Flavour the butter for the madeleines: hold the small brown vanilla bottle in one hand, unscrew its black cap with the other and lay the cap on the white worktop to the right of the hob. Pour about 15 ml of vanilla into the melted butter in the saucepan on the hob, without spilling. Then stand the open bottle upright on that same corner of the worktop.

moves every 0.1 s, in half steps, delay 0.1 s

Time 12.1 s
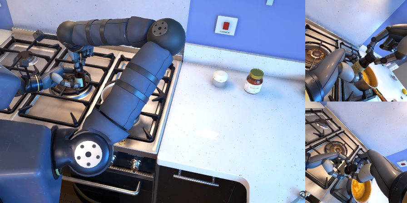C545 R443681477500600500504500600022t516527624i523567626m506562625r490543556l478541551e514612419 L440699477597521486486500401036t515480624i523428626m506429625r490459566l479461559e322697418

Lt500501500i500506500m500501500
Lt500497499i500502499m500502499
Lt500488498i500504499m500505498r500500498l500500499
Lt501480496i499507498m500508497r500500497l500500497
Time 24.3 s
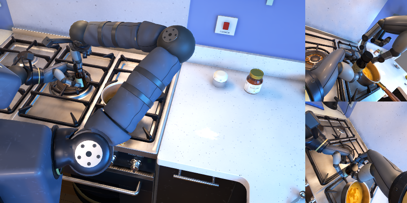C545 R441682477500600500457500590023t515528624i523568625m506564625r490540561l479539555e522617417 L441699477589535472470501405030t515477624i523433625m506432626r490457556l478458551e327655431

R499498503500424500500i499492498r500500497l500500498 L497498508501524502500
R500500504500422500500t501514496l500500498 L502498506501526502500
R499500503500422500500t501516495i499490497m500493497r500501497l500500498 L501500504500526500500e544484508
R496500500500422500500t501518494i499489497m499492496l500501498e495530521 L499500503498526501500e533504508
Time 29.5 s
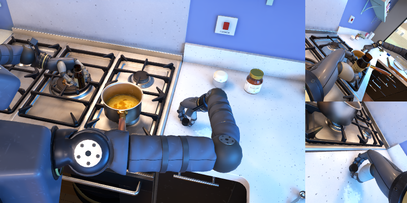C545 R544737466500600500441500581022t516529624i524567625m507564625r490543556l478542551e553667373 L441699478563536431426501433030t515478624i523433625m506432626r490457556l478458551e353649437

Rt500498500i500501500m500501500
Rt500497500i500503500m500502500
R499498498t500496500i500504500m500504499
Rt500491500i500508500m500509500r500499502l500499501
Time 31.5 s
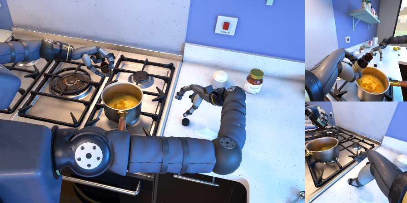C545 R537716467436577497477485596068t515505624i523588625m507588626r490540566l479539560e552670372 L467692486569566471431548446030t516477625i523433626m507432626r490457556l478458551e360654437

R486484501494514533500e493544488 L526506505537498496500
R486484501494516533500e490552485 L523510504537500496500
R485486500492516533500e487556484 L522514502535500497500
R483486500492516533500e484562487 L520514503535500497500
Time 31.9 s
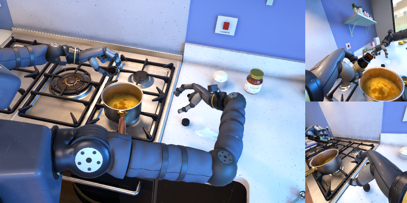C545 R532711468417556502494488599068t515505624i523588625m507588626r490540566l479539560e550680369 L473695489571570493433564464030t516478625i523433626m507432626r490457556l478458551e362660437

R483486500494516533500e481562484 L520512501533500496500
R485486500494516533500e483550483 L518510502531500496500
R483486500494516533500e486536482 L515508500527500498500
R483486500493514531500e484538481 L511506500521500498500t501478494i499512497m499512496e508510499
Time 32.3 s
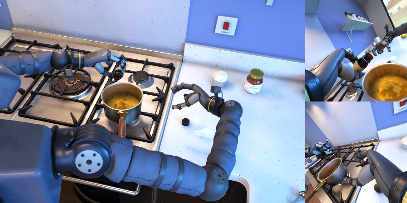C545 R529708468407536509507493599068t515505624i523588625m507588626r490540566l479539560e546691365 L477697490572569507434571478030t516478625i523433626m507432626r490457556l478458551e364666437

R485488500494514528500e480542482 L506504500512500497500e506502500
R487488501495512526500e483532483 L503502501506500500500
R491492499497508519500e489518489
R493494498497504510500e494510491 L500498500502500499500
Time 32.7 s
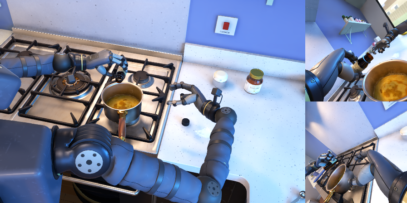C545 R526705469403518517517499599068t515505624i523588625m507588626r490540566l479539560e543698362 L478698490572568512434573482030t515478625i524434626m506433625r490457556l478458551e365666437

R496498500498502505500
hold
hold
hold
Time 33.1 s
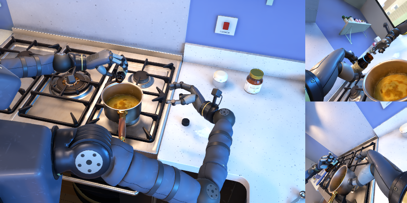C545 R526705469403517517517501598068t515505624i523588625m507588626r490540566l479539560e543699361 L478698490573568512434573483030t515478625i524434626m506433625r490457556l478458551e365667437

R499498498
hold
L497498499
L496498500
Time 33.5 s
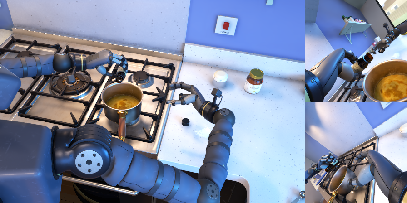C545 R526704469403517517517500598068t515505624i523588625m507588626r490540566l479539560e543699361 L478698490573568512434573483030t515478625i524434626m506433625r490457556l478458551e365667437

hold
hold
hold
hold
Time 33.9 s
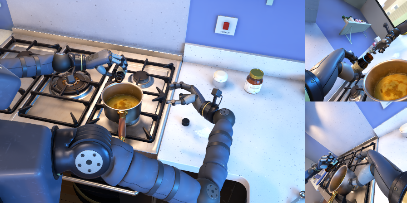C545 R526704469403517517517500598068t515505624i523588625m507588626r490540566l479539560e543699361 L478698490573568512434573483030t515478625i524434626m506433625r490457556l478458551e364667437

hold
hold
hold
hold
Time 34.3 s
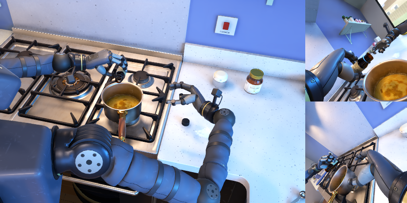C545 R526704469403517517517500598068t515505624i523588625m507588626r490540566l479539560e543699361 L477698490573568512434573483030t515478625i524434626m506433625r490457556l478458551e364667437

hold
L499500498502500499500
L499500498511500500500
L499500496522500500500e488508498
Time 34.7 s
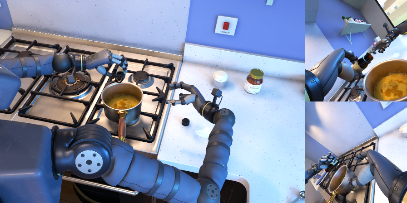C545 R526704469403517517517500598068t515505624i523588625m507588626r490540566l479539560e543699361 L478698490573567514434574485030t515478625i524434626m506433625r490457556l478458551e364667437

L499500496527500498500e491510499
L499498496529500497500
L499500496529500497500e494518500
L499502496525500497500
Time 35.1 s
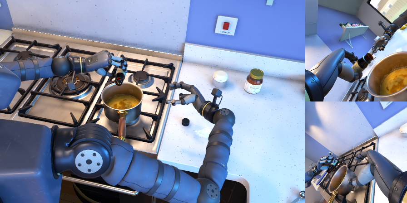C545 R526705469403517517517500598068t515505624i523588625m507588626r490540566l479539560e543699361 L477698490574561530436576503030t515478625i524434626m506433625r490457556l478458551e362671437

L499498498514500499500
hold
hold
hold
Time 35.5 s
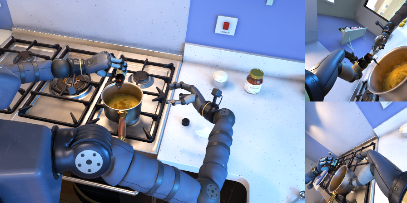C545 R526704469403517517517500598068t515505624i523588625m507588626r490540566l479539560e543699361 L477698490574559532436577506030t515478625i524434626m506433625r490457556l478458551e361672436

hold
hold
hold
hold
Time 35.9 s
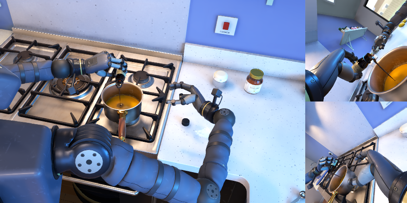C545 R526704469403517517517500598068t515505624i523588625m507588626r490540566l479539560e543699361 L478698490574559532436576506030t515478625i524434626m506433625r490457556l478458551e361672436

hold
hold
hold
hold
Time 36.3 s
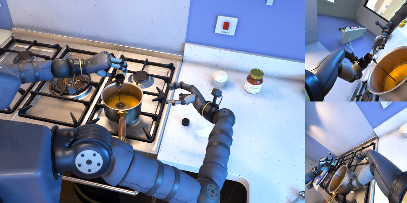C545 R526704469403517517517500598068t515505624i523588625m507588626r490540566l479539560e543699361 L478698490574559532436577506030t515478625i524434626m506433625r490457556l478458551e361672436

hold
hold
hold
hold
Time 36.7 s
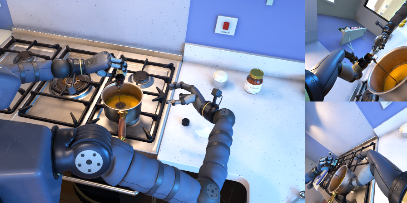C545 R526704469403517517517500598068t515505624i523588625m507588626r490540566l479539560e543699361 L478698490574559532436577506030t515478625i524434626m506433625r490457556l478458551e361672436

hold
hold
hold
hold
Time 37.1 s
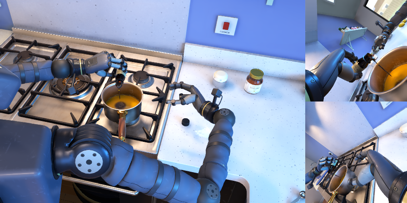C545 R526704469403517517517500598068t515505624i523588625m507588626r490540566l479539560e543699361 L478698490574559532436577506030t515478625i524434626m506433625r490457556l478458551e361672436

L498498501487500501500
L499498503473500502500
L501496502468500502500
L501496502467500502500
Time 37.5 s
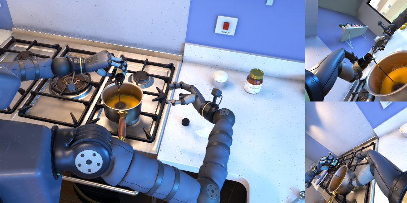C545 R526704469403517517517500598068t515505624i523588625m507588626r490540566l479539560e543699361 L478698490573565520435576492030t515478625i524434626m506433625r490457556l478458551e363667437

L499496503467500502500
L498498505469500504500
L499498503475500501500
L500498500479500502500
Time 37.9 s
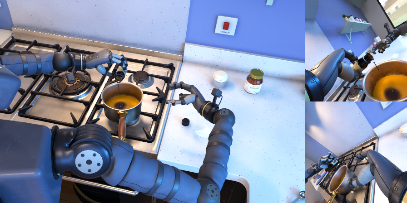C545 R526704469403517517517500598068t515505624i523588625m507588626r490540566l479539560e543699361 L478698490572569507434572477030t515478625i524434626m506433625r490457556l478458551e367661437

L500498500486500501500e508494499
L500498500490500502500
hold
L498498501
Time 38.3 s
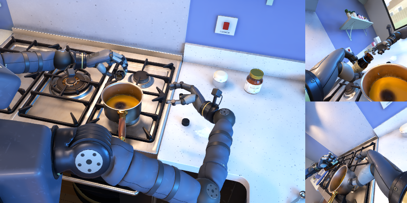C545 R526704469403517517517500598068t515505624i523588625m507588626r490540566l479539560e543699361 L478698490572570501433569471030t515478625i524434626m506433625r490457556l478458551e368660437

hold
hold
hold
hold
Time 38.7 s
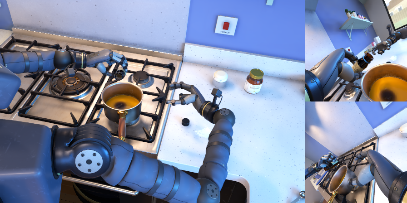C545 R526704469403517517517500598068t515505624i523588625m507588626r490540566l479539560e543699361 L478698490572570501433569472030t515478625i524434626m506433625r490457556l478458551e368660437

hold
hold
hold
hold
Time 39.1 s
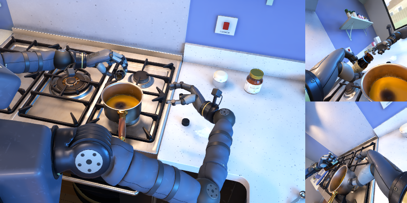C545 R526704469403517517517500598068t515505624i523588625m507588626r490540566l479539560e543699361 L478698490572570501433569472030t515478625i524434626m506433625r490457556l478458551e368660437

hold
L497498499496498500500
L496496500490496497500
R492494501 L493492498486496497500
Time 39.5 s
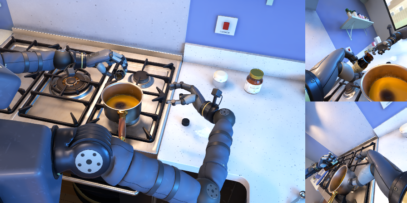C545 R526704469403517517517500598068t515505624i523588625m507588626r490540566l479539560e543699361 L477698490572569500434568468030t515478625i524434626m506433625r490457556l478458551e368660437

R484488502502502499500 L490488497480494497500
R471476507 L487486499473492496500
R457466511500504500500 L484484498470490495500e475496501
R447458512500506500500 L484486498468490495500e472500500
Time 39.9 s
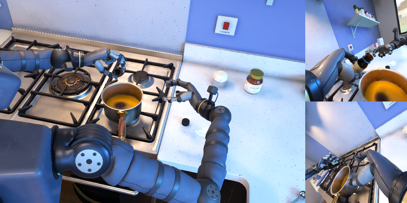C545 R520700470403517519519500598068t515505624i523588625m507588626r490540566l479539560e543698360 L475695490574566491439563452030t515478625i524434626m506433626r490457556l478458551e364658437

R441454513500506500500e504490494 L484486498468490495500e479492502
R437452514500504500500e513472499 L484486498468488495500
R437456514500504500500 L486490497468488495500
R439464513500504500500 L484492498468490495500
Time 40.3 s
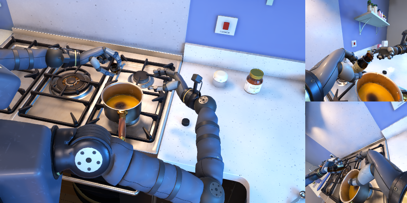C545 R506690474404517522523500597068t515505624i523588625m507588626r490540566l479539560e546693360 L472692489578560482446550433030t515478625i524434626m506433626r490457556l478458551e359656437

R441472515500504500500 L481496497468490495500
R441480515 L480500497467490494500
R441488515 L479502495467490494500
R441492515e513464527 L479504495468490495500
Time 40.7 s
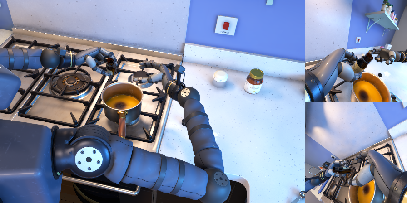C545 R491685478404517524524500597068t515505624i523588625m507588626r490540566l479539560e548687364 L467692488583549474455532417030t515478625i524434626m506433626r490457556l478458551e355654437

R443492514e514456531 L477502496470490495500
R443492514e512456536 L479502495470490495500
R443492514 L479504495468490495500
R447494512 L481504495471492497500
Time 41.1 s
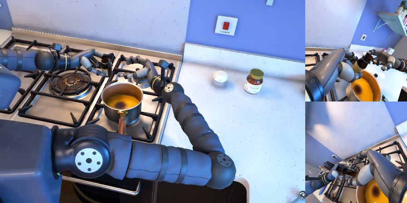C545 R479684481404517524524500597068t515505624i523588625m507588626r490540566l479539560e551677372 L463693487587539469462512408030t515478625i524434626m506433626r490457556l478458551e351652437

R457496511 L483502496475492497500
R471496507 L490500495484494498500
R484498504 L495500498491498499500
R492498501 L497500499496500500500
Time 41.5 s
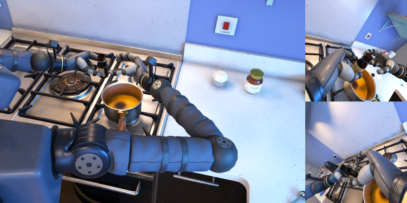C545 R473683482404517524524500597068t515505624i523588625m507588626r490540566l479539560e551672377 L461693486588535469466503406030t515478625i524434626m506433626r490457556l478458551e349650436

hold
hold
L499498498
hold
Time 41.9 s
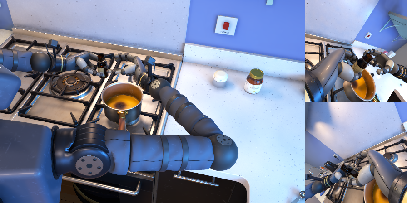C545 R473683482404517524524500597068t515505624i523588625m507588626r490540566l479539560e552671378 L461693486588534468466502406030t515478625i524434626m506433626r490457556l478458551e349650436

hold
hold
hold
hold
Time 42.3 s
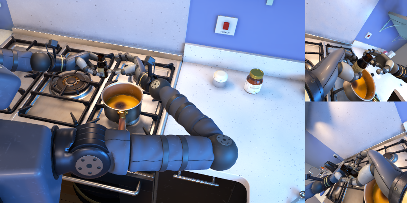C545 R473683482404517524524500597068t515505624i523588625m507588626r490540566l479539560e552671378 L461693486588534468466502406030t515478625i524434626m506433626r490457556l478458551e349650436

hold
hold
R494500500t500504500i500497500m500497500
R488502503t500505500i500495500m500495500
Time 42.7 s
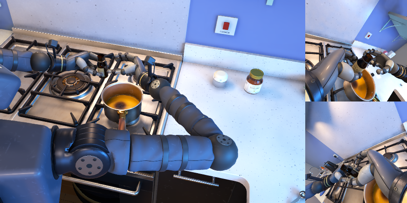C545 R472683482404517524524500597065t515507624i523587625m507586626r490540566l479539560e551671378 L461693486588535468466502406030t515478625i524434626m506433626r490457556l478458551e349650436

R483502505t500505500m500495500
R476502505t500505500i500495500m500495500
R476502505t500504500i500495500m500495500
R481502505t500504500i500495500m500494500
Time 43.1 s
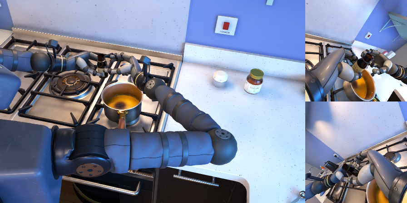C545 R468684484404517524524500597054t515512624i523581625m507581626r490540566l479539560e551669382 L461693486588534468466502406030t515478625i524434626m506433626r490457556l478458551e349650436

R483502505t500504500i500495500m500494500
R482502503t500504500i500495500m500494500
R484502502t499504500i500495500m500494500
R486502501t499504500i500495500m500494500
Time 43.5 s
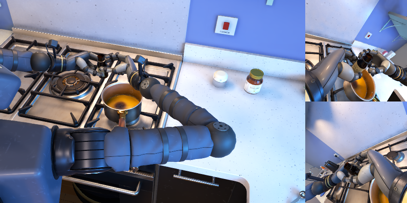C545 R464684485404517524524500597043t515516624i523575626m507573626r490540566l479539560e551667386 L461693486588534468466502406030t515478625i524434626m506433626r490457556l478458551e349650436

R488502503t500504500i500495500m500494500
R492502501t500504500i500495500m500494500
Rt500505500i500495500m500499500
Rt500505500i500495500
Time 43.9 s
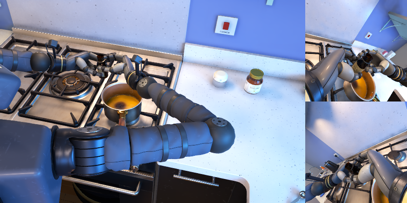C545 R463684485405517524524500597033t515520625i523569626m507568626r490540566l479539560e550666387 L461693486588534468466502406030t514478625i524434625m506433626r490457556l478458551e348650436

Rt500499500i500495500
Rt500499500i500495500
Rt500504499i500498499m499497499
Rt501513498i500496499m499494498r500500498l500500498
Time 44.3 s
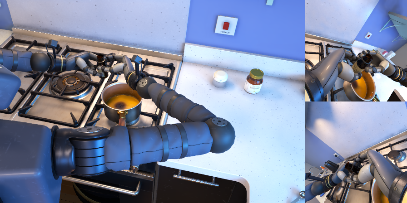C545 R463684485405517524524500597031t515521625i524565626m507569626r490540566l479539560e550666387 L461693486588534468466502406030t514478625i524434625m506432626r490457556l478458551e348650436

Rt501520496i499493498m499491497r500500497
Rt502522494i499491497m499489496l501500497
Rt501522494i499490497r500500497
Rr500500497l501500498
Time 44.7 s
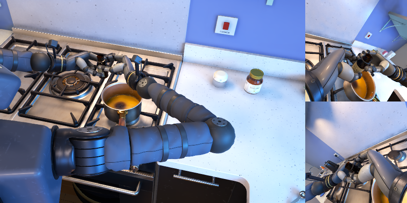C545 R463684485404517524524500597028t515524624i524565625m506568625r490540562l479539557e550666387 L461693486588534468466502406030t514478625i524434626m506432626r490457556l478458551e349650436

Rr500500497l500500498
Rr500500497l500500498
hold
Rr500501497l500501498
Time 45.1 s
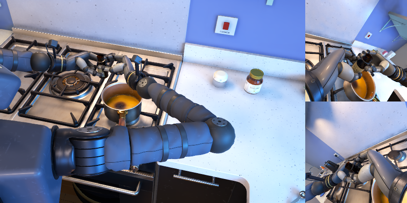C545 R463684485404517524524500597028t515524624i524565625m506568625r490540560l479539554e550666387 L461693486588534468466502406030t514478625i524434626m506432626r490457556l478458551e349650436

hold
hold
Rr499501498l500501498
Lt504477494
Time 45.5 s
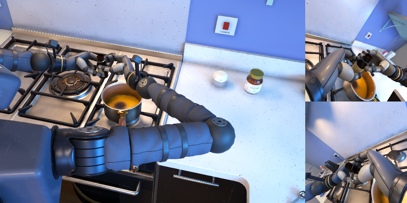C545 R463684485404517524524500597028t515524624i524565625m506568625r490541557l479541552e550666387 L461693486588534468466502406030t514478625i523434626m506432626r490457556l478458551e349650436

hold
Rr500502499l500501499
hold
hold
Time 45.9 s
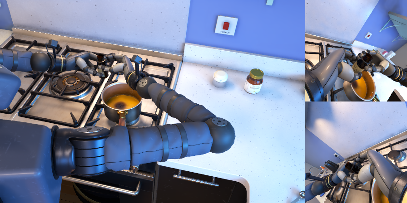C545 R463684485404517524524500597028t515524624i524565625m506568625r490543556l478542551e550666387 L461693486588534468466502406030t514478625i524434626m506432626r490457556l478458551e349650436

hold
hold
hold
hold
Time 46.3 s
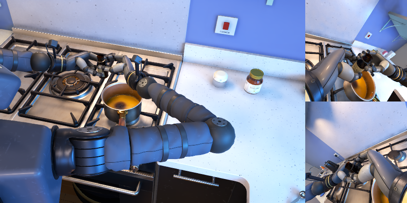C545 R463684485404517524524500597028t515524624i524565625m506568625r490543556l478542551e550666387 L461693486588534468466502406030t514478625i524434626m506432626r490457556l478458551e349650436

Lt502485497i499507498m500508497
Lt501496500i500502500m500502500
Lt500501500i500499500m500499500
Lt500502500i500498500m500498500
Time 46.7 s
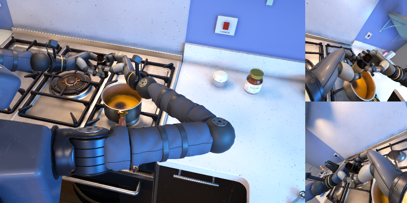C545 R463684485404517524524500597028t515524624i524565625m506568625r490543556l478542551e550666387 L461693486588534468466502406032t514480625i523433626m506431626r490457556l478458551e349650436

Lt500503500i500497500m500497500
Lt501504500i500493500m500494500r500500501l500500501
Lt501511499i500483499m500486499r500502504l500502504
Lt501518499i500473498m500480499r500501503l500501503
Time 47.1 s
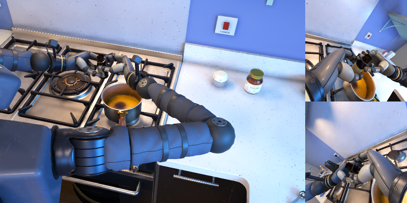C545 R463685485405518524524500597027t514524624i524564625m506568625r490543556l478542551e550666387 L461692486588534468466502406052t515487624i523420625m506421626r490458558l478459553e349650436

Lt500514499i500477498r500502506l500501504
Lt500508500i500491500
Li500502501r500500504l501502504
Lr500500502
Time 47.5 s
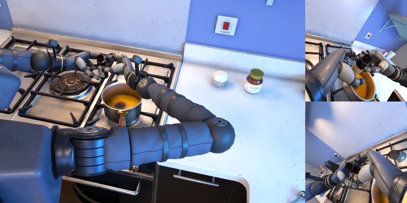C545 R463685485404517524524500597027t514524624i524564625m506568625r490543556l478542551e550666387 L461693486588534468466502406076t515499624i523405625m506409625r490460563l478460556e349650436

Lr500500502l501501503
Lt500499500r500500502
Rt503521494 L498500501r500500502
L494500500
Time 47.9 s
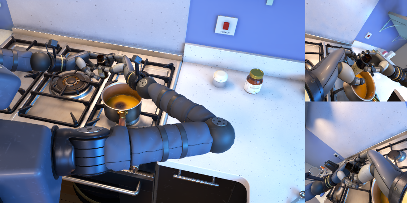C545 R463684485404517524524500597027t515524624i524564625m506568625r490543556l478542551e550666387 L461693486588534468466502406075t515498624i523408625m506408625r490459566l479461559e349650436

L486498503
L475498508
L466496511
L462496513
